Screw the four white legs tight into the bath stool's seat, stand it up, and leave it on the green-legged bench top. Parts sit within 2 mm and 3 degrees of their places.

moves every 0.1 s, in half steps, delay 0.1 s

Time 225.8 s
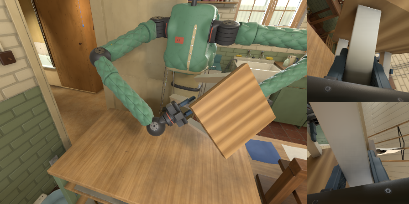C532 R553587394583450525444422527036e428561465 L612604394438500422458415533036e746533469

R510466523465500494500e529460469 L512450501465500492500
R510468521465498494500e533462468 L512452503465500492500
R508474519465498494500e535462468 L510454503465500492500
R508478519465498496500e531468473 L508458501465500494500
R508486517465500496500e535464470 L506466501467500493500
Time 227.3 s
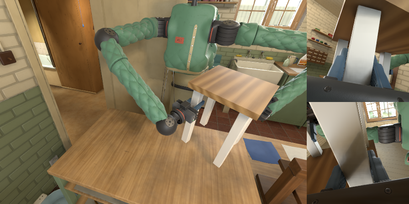C532 R558593403575482563435494576036e444536450 L619592395432443454448493585036e741537459

R499544506494500503500e538528482 L496540502e475522450
R499534508e525532489 L496534504500498500500
R499518506e523522490 L496520500
R498510504e523524490 L496506502
R499506506e521524490 L496504502
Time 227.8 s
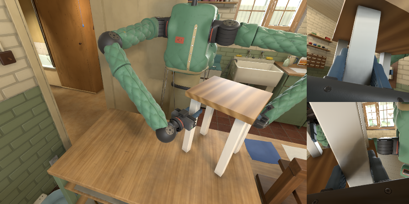C532 R558605403575486564435500576036e448539448 L619602396431441458448500586036e737541450

R501502506e521518490 L498500502
R501502506e521514490 L498500502
Re523516490 L496500502
R498504504
L496500500
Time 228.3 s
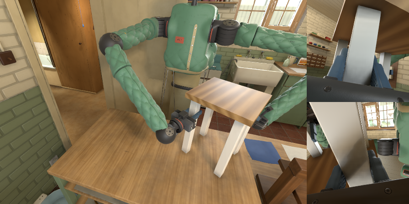C532 R558607404575486565435500576036e449541448 L619604396431440458448500586036e735542449

hold
hold
R496508502500500500540 L498506502502498498540
R496508500500500500540 L500508504502500498540
R494508501500500500540 L502508504502500498540
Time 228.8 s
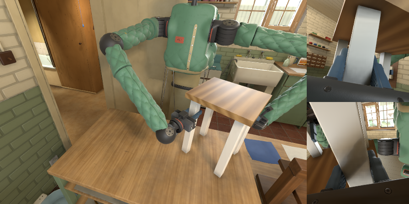C532 R558607404575486565435500576037e449541448 L619604396431441458448500586036e735542448

R494500499500500500521 L503504506500498498527
R492498499 L507502509
R487498495 L511504513
R477498488e521510490 L520512518
R467502477 L529522523
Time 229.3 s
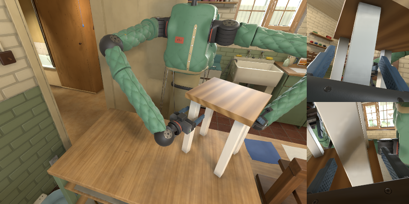C532 R556609402575486564435500576080e449542448 L621606397431442458448500585079e736542449

R454502463 L541528528e501512506
R445500455 L552528535
R441490454 L565516544
R443480458e521512492 L571498549
R450474465 L574486551
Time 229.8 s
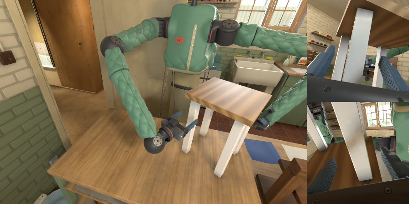C532 R545609391575486564435500576080e450544447 L633613404431442457448500585079e738541454

R463474474 L567480545
R474480483 L554480537
R483486490 L539484528
L526488519
L517490512
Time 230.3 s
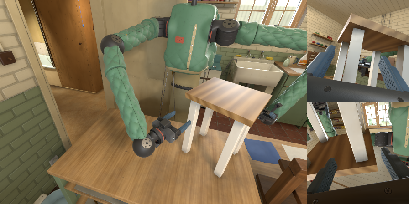C532 R536604384575486565435500576080e450543447 L648610414431442458448500585079e745533466

R498498502
L503496506
hold
hold
hold
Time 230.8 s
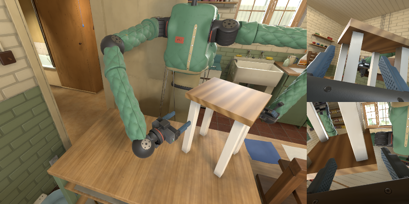C532 R535604384575486565435500576080e450543447 L651609415431442458448500585079e746531468

hold
hold
hold
hold
L498496504
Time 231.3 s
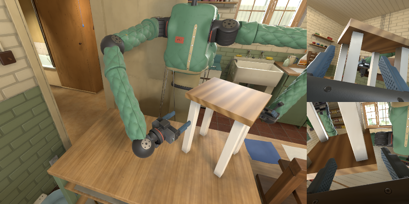C532 R535604384575486565435500576080e450543447 L651609415431442458448500585079e745532468

hold
hold
hold
hold
hold
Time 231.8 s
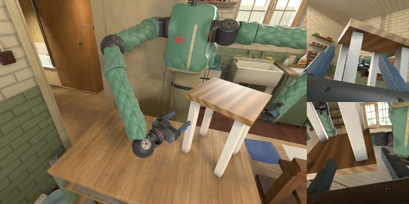C532 R535604384575486565435500576080e450543447 L651609415431442458448500585079e745532468

done
